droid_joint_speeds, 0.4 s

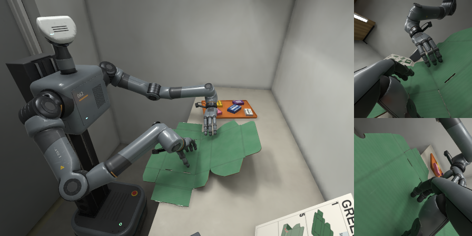R joints 32 32 -32 104 63 -68 -52, 585 -43 869, 35 7 -93, -3 100 6, 80, tips 13 -2 123, 28 95 125, 6 94 125, -17 95 121. L joints 49 28 -11 55 99 -84 -84, 673 133 898, 14 -50 -86, 5 87 -50, 96, tips 16 18 120, 29 -105 124, 6 -107 125, -18 -107 121. Torso joints 622. Base. Camera 677 -671 1483, -18 83 -53, 98 20 -3

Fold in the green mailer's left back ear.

[0.00, 0.01, 0.01, 0.00, 0.01, 0.00, 0.00, 0.18, 0.000, 0.000, 0.000, 0.000, 0.000, 0.000, 0.000, 0.000, 0.000, 0.000, 0.000, 0.000, -0.30, 0.15, -0.06, 0.90, 0.05, 0.16, 0.57, 0.00, 0.002, -0.011, 0.004, 0.000, 0.000, 0.000, 0.000, 0.000, 0.000, 0.000, 0.000, 0.000, -0.002, 0.000, 0.000, 0.003]
